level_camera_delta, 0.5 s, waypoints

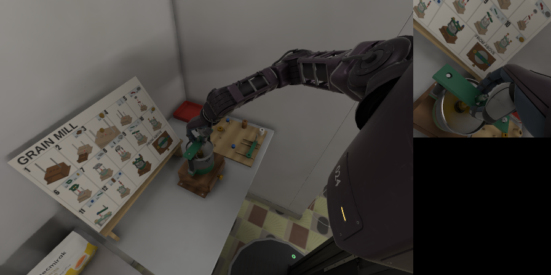R -50 530 463, 7 100 -7, -87 10 49, 25, tips 13 20 104, 20 58 105, 6 58 106, -9 36 47, -18 35 43. Base. Camera 742, -3 74 67, 100 4 0

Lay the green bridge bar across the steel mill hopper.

R500513500500500500485t502517495i499491498m499492497r500500500l500500500 B500500500
